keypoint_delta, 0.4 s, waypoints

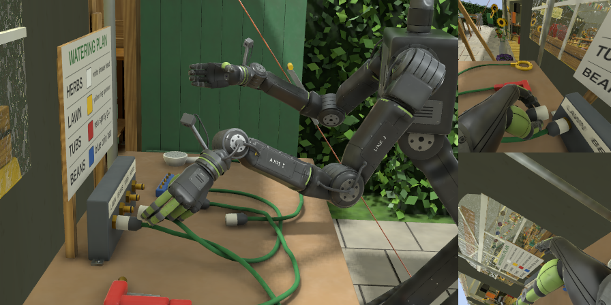R -40 290 1823, -14 -16 -98, -99 3 14, 96, tips 15 -12 123, 21 106 124, 4 106 125, -13 107 122, -28 104 102. L -143 493 1207, -71 70 7, 9 0 100, 22, tips 15 -30 124, 24 -67 125, 6 -67 126, -10 -41 57, -22 -42 51. Camera 600, 1 28 96, 100 -3 0

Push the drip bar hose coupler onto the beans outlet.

R500500501499501501499501500 L502498589501503481505503511t502480493i499510497m499511496r500498499l500500500
